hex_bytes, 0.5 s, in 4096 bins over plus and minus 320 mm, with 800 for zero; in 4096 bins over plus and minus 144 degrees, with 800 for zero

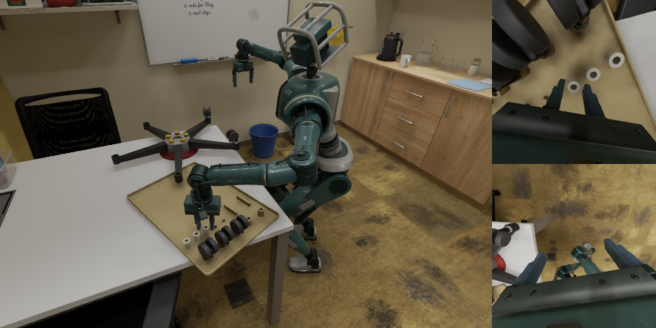R -21 501 1600, -1 100 0, 77 1 63, 110. L -144 693 652, -1 100 1, -100 -1 5, 34. Base. Camera 733, 0 56 83, 100 1 0

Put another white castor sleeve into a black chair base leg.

8008008008008008000008007FF804800800800DB9800800800
